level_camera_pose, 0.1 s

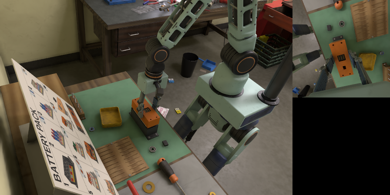R 79 691 689, -1 100 -1, -86 -1 -51, 53. Base. Camera 795, 7 67 74, 99 -11 0
R520673422499600499414499449053 B500500500

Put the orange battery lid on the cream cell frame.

R520675422499600499414499449044
